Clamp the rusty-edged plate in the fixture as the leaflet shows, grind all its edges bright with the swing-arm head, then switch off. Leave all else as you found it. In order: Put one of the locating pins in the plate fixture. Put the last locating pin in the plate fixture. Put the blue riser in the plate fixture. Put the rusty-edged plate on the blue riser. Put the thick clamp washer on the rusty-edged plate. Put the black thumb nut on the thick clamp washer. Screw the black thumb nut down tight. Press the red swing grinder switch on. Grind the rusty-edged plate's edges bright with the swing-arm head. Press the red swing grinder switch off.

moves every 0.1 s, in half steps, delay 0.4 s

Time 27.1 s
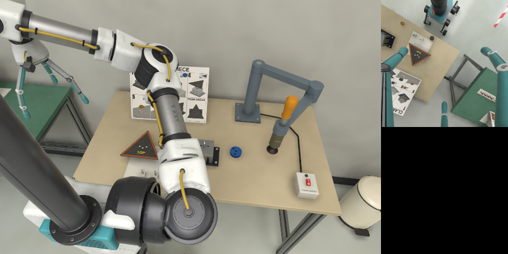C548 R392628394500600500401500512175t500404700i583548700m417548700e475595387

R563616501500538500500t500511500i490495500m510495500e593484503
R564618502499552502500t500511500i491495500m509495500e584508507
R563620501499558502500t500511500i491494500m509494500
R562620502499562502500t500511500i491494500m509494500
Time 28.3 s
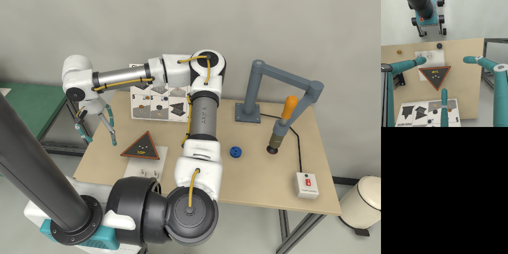C548 R419679396500600500428500570092t500449700i546526700m454526700e509602391

R560620502500562500500t500513500i489494500m511494500
R561620500500562500500t500513500i489494500m511494500e552572486
R558618501500562500500t500513500i489494500m511494500e548566484
R547608500500562500500t500506500i490494500m510494500e540566484
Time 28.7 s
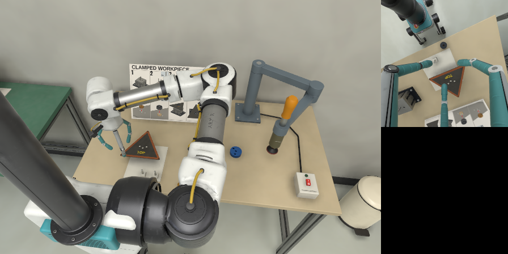C548 R429699397500600500456500590062t500464700i533519700m467519700e518612391

R534594499500558500500t500505500i495497500m505497500
R518572500503542499500t500503499i498499499m502499499
R507552499t500508498i493496497m507496497
R501530498t500501500i498499500m502499500
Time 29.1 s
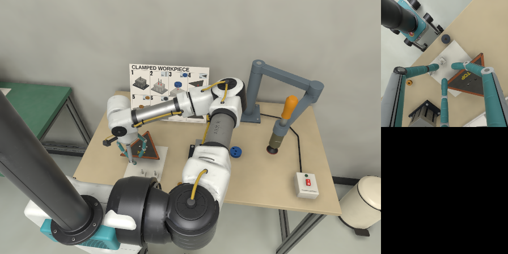C548 R438716397500600500486500599034t500479700i521512700m479512700e527624389

Rt500498501
R498504499500500500500t500496501
hold
hold
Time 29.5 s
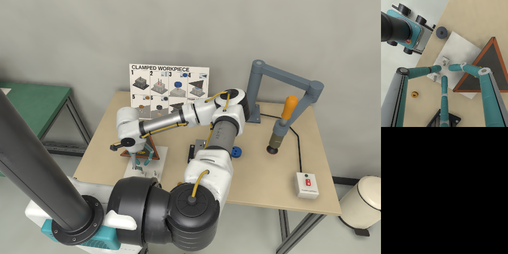C548 R442730397500600500512500599015t500487698i513507698m487507698e530633387

hold
hold
R496496498
R495496497
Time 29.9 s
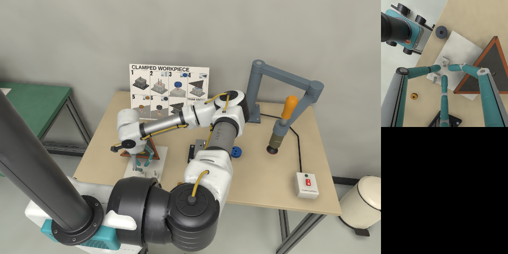C548 R443732397500600500513500599019t500484700i514508700m486508700e530634387

hold
R496496495
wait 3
R496508498
R496520498
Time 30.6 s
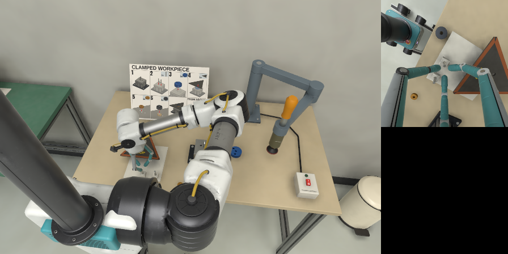C548 R442731397500600500513500599019t500484700i514508700m486508700e529634387

R495536497
R495544497
R495546497
R496540498
R496530498
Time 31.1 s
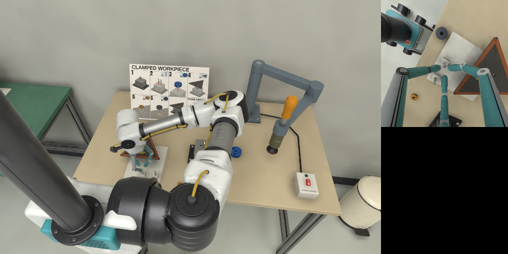C548 R442732397500600500513500599019t500484700i514508700m486508700e529635387

R498522499
hold
hold
hold
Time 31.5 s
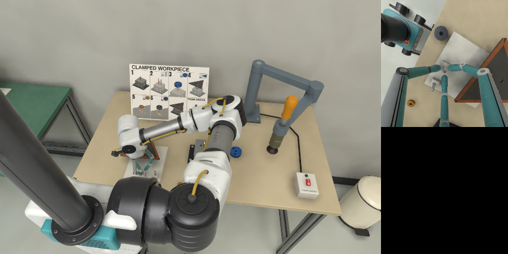C548 R441740397500600500513500599019t500484700i514508700m486508700e528639387

hold
Rt500505500i496497500m504497500
hold
Rt500505500i495497500m505497500
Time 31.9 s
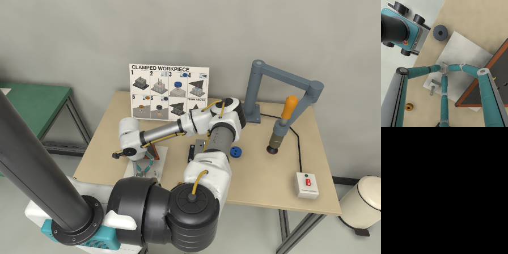C548 R441743397500600500513500599019t500484700i514508700m486508700e528641387

Rt500505500i495498500m505498500
Rt500505500i495498500m505498500
Rt500505500i495497500m505497500
Rt500503499i496497498m504497498
hold
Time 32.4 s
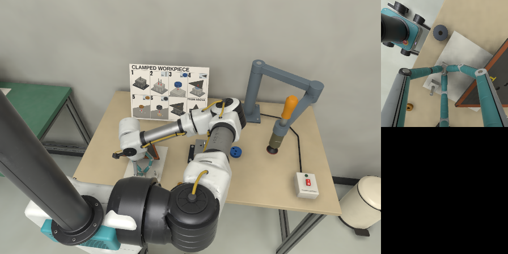C548 R441743397500600500513500599010t500489699i510505700m490505700e528641387

R497496496e502492501
R497486496
R497472496
R498460499
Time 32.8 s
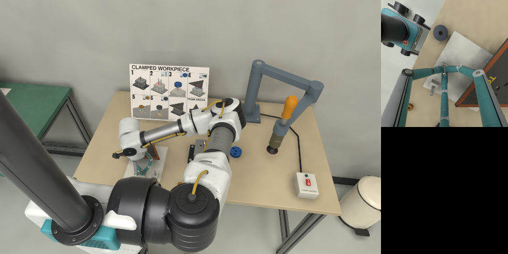C548 R441743397500600500513500599005t500491700i508504701m492504701e528641387

R504448502
R511438505
R520434510
R528436516
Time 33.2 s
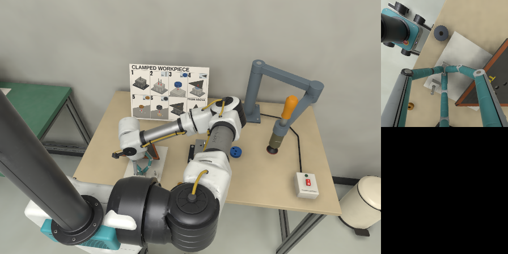C548 R441741397500600500512500599005t500491700i508504700m492504700e528640387

R529446517e533458492
R526458515
R518472509
R509484505
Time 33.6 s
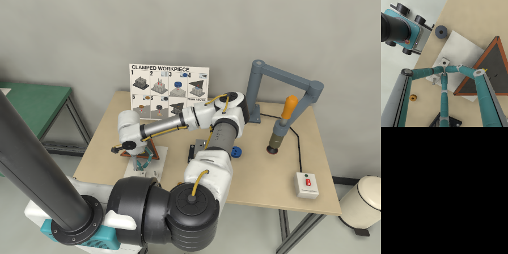C548 R443732398500600500513500599005t500491700i508504700m492504700e530634387

R502492501
hold
hold
hold
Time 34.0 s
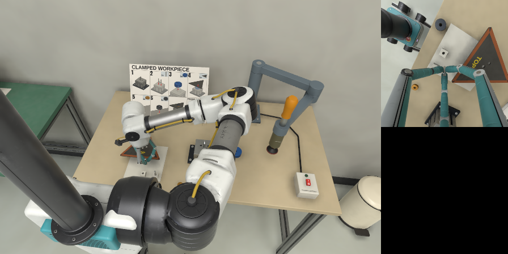C548 R448725400500600500513500599005t500491700i508504700m492504700e535629386

R513496505
R532494512
R558490523
R577488533
R598486541
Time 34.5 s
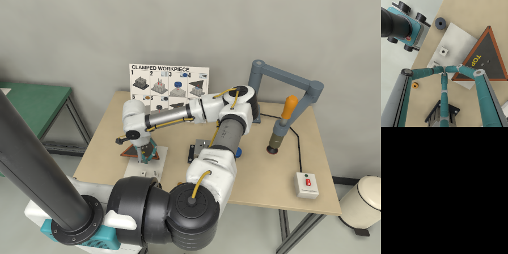C548 R448724401500600500513500599005t500491700i508504700m492504700e535628386

R609484547e583478453
R617484549e583476448
R618484550e573478450
R617482551e569482448
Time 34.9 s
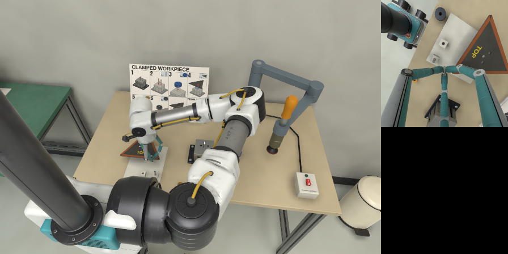C548 R456723404500600500513500599005t500491700i508504700m492504700e542627383

R617482551e561482451
R617484549
R617484549
R608488544
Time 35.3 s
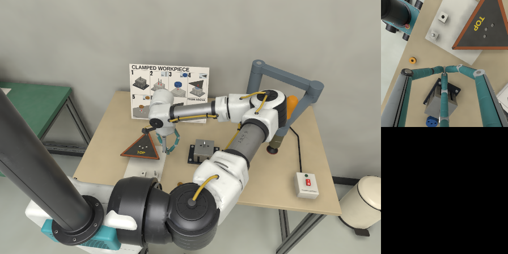C548 R475721412500600500513500599005t500491700i508504700m492504700e555624375

R594496540
R570512529
R546528519
R524534510
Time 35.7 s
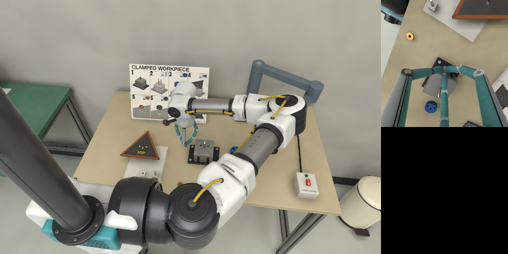C548 R494719421500600500513500599005t500491700i508504700m492504700e564621367

R509530505
R500518500
hold
hold
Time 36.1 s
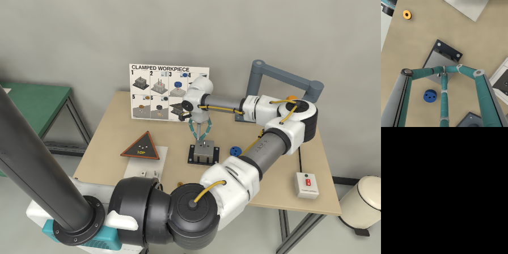C548 R508720426500600500513500599005t500491700i508504700m492504700e569622362

hold
hold
R496498498
R496500498
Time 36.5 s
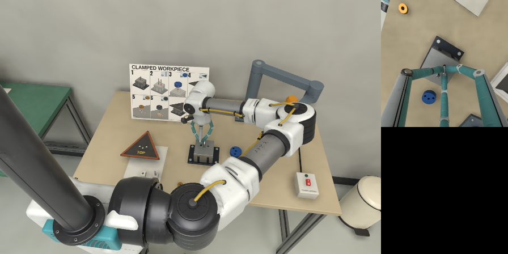C548 R509724427500600500513500599005t500491700i508504700m492504700e569624363

R496504498
R496508498e500498500
R496512498
R498512499
R496514498
R498516499
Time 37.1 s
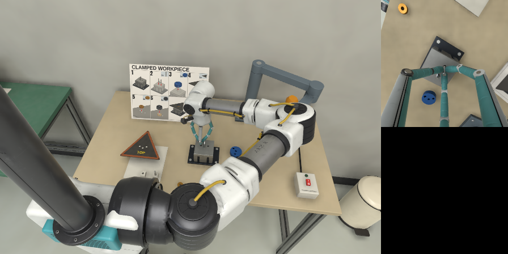C548 R509725427500600500513500599005t500491700i508504700m492504700e568624363

R496514498
R498512499
Rt500503498i497499499m503499499
hold
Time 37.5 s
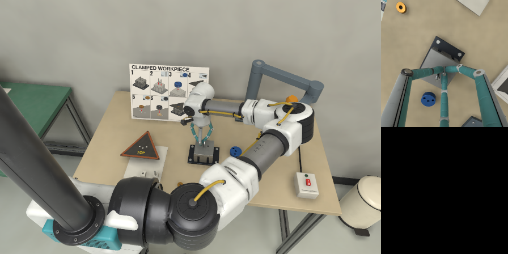C548 R509727427500600500513500599005t500491700i508504700m492504700e568624363

hold
hold
Rt500502500
R497496496t500501500i499499500m501499500
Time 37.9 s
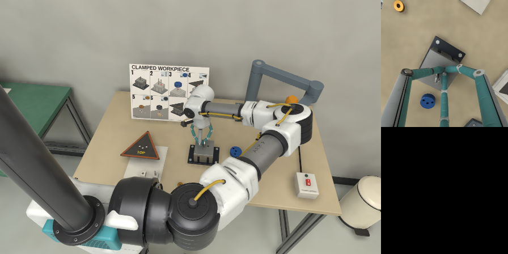C548 R509729427500600500513500599005t500491700i508504700m492504700e568626364

R497494496t500499500i501500500m499500500
R496488498t500499500i501501500m499501500
R496470498t500498500i502501500m498501500
R493448496t500497500i502501500m498501500
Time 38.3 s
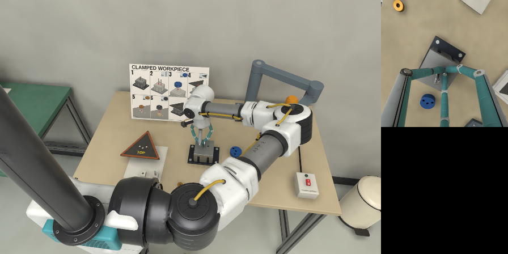C548 R509730427500600500513500599005t500491699i508505700m492505700e568626364

R474432485t500494500i505503500m495503500
R447428468
R415456447e486480515
R392486435e476496524
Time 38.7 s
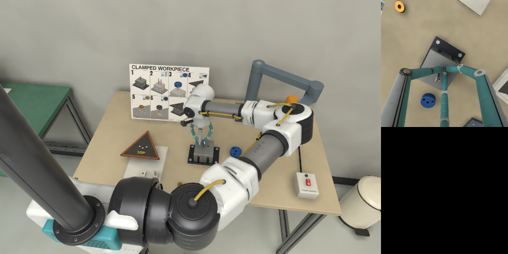C548 R509727427500600500513500599009t500490699i509506700m491506700e568625363

R380512427e464510535
R374524422e457520541
R374526422499500502500e448524545
R373526419e440526548
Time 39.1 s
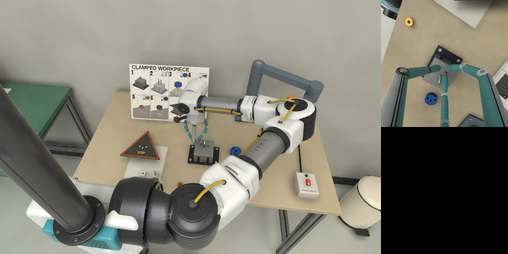C548 R502718423500600500513500599019t500484699i514508700m486508700e568621364

R374526422
R377528423
R393534434
R415540447
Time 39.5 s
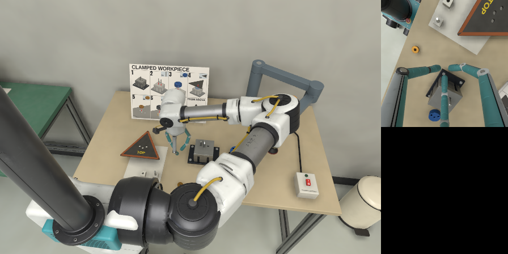C548 R480722410500600500513500599019t500484699i514509700m486509700e560623371

R446544465
R470540480
R487528491
R496514495
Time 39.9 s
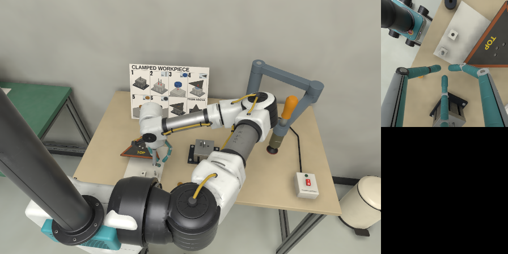C548 R461727398500600500513500599020t500484699i514509700m486509700e548628379

hold
hold
hold
R499512497
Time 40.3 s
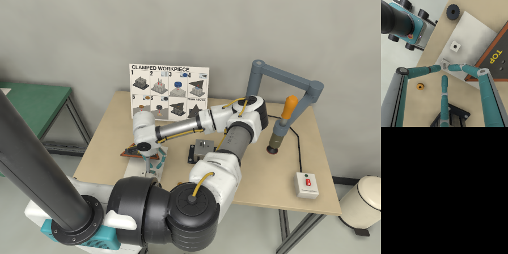C548 R456733395500600500513500599020t500484699i514509700m486509700e543634381

R499526497e498510499
R499538497
R498540499
R498536499
R498528499
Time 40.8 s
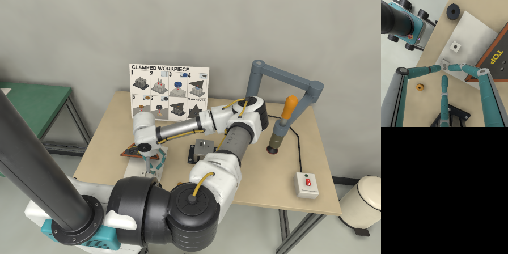C548 R456734395499600500513500599020t500484699i514509700m486509700e543635381

R498516499
hold
hold
hold
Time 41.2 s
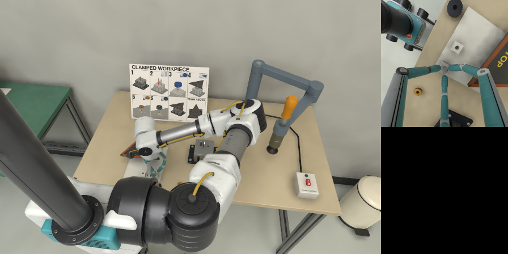C548 R456740395500600500513500599020t500484699i514509700m486509700e542638381

Rt500502500i497498499m503498499
Rt500504500i495497499m505497499
Ri495497500m505497500
Rt500504500i496497500m504497500
Rt500504500i497497500m503498500
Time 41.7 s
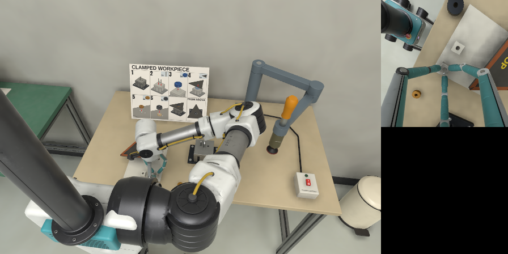C548 R456742395500600500513500599019t500484699i514509700m486509700e542640381

Rt500504500i496497500m504497500
Rt500504500i496498500m504498500
Rt500502499i496498498m504498498
hold
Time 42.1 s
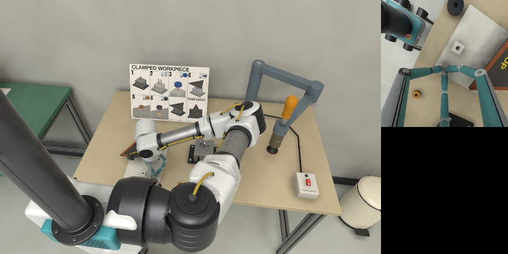C548 R456742395499600500513500599008t500489699i508505699m491505699e542640381

R497490496m503498498
R497480496i497498499
R496466498
R500454500
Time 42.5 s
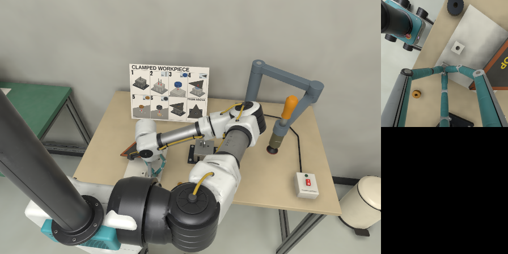C548 R456742395499600500513500599005t500490700i507504700m493504700e542640381

R505442503
R514434507
R524434515e530452490
R531440518e534454486
